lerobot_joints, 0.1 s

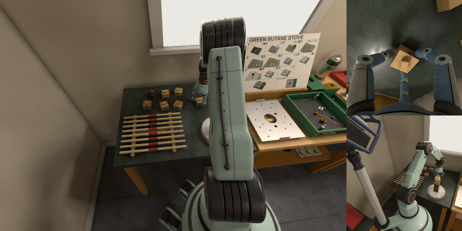R joints 55 42 90 12 42 -23, 291 -460 24, 0 0 -100, 76 -65 0, 54, tips 0 -34 147, 31 18 146, -30 18 146. Torso joints 220. Base. Head -52 51. Camera 22 150 682, 39 -49 -78, -79 -62 0
{"j1.pos": 54.9, "j2.pos": 42.1, "j3.pos": 90.0, "j4.pos": 12.1, "j5.pos": 42.5, "j6.pos": -23.1, "grip.pos": 38, "thumb_x.pos": 0.0, "thumb_y.pos": -34.0, "thumb_z.pos": 146.6, "index_x.pos": 31.0, "index_y.pos": 17.6, "index_z.pos": 146.2, "middle_x.pos": -30.1, "middle_y.pos": 17.5, "middle_z.pos": 146.2, "t1.pos": 219.6, "forward.pos": 0.0, "left.pos": 0.0, "turn_left.pos": 0.0, "pan.pos": -51.9, "tilt.pos": 51.1}

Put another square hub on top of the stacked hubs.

{"j1.pos": 54.8, "j2.pos": 42.3, "j3.pos": 90.1, "j4.pos": 12.2, "j5.pos": 42.2, "j6.pos": -23.2, "grip.pos": 32, "thumb_x.pos": 0.0, "thumb_y.pos": -29.0, "thumb_z.pos": 145.6, "index_x.pos": 25.0, "index_y.pos": 14.6, "index_z.pos": 145.2, "middle_x.pos": -25.1, "middle_y.pos": 14.5, "middle_z.pos": 145.2, "t1.pos": 219.6, "forward.pos": -0.1, "left.pos": 0.0, "turn_left.pos": 0.0, "pan.pos": -51.9, "tilt.pos": 51.1}
